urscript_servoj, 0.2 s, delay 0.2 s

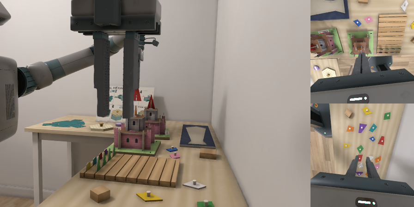R joints 139 57 -125 91 -65 98 -47, 561 -458 288, 0 0 -100, 96 -27 0, 30. L joints 120 44 -94 96 113 -104 -132, 578 265 300, 0 0 -100, -11 -99 0, 2. Torso joints 590. Base. Camera 600 -832 340, 6 99 -11, 100 -6 3
servoj([2.4346, 0.9982, -2.1780, 1.5918, -1.1418, 1.7158, -0.8120]) # right
rq_move(195) # right
servoj([2.0864, 0.7606, -1.6412, 1.6716, 1.9760, -1.8122, -2.3018]) # left
rq_move(251) # left
set_torso([0.590])
set_base([0.000, 0.000, 0.0000])

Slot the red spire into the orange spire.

servoj([2.0584, 0.7951, -1.6319, 1.6963, 1.9512, -1.8088, -2.4129]) # left
rq_move(255) # left
set_base([0.000, 0.000, -0.0005])
